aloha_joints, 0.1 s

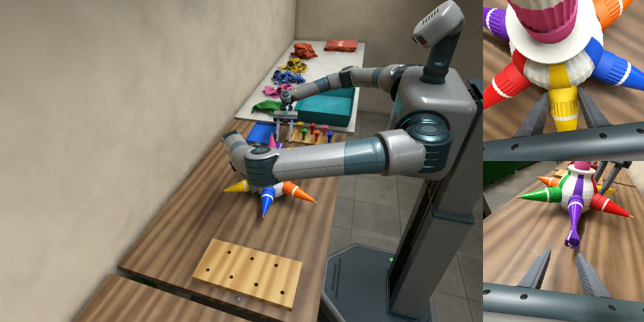R joints 59 57 -79 75 -44 72 -101, 576 -308 73, -13 81 -57, 99 16 0, 53. L joints 84 22 -104 78 -77 72 -89, 630 76 66, -20 -16 -97, -62 78 0, 55. Torso joints 752. Base. Camera 285 1012 930, 31 -75 -59, -94 -34 -5
[1.468, 0.383, -1.813, 1.367, -1.342, 1.261, -1.548, 0.43, 1.027, 1.002, -1.372, 1.307, -0.771, 1.263, -1.764, 0.41, 0.752, 0.000, 0.000, 0.000]

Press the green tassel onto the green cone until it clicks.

[1.467, 0.383, -1.811, 1.369, -1.342, 1.250, -1.526, 0.38, 1.217, 1.123, -1.498, 1.635, -1.191, 1.185, -1.384, 0.41, 0.752, 0.000, 0.000, 0.000]
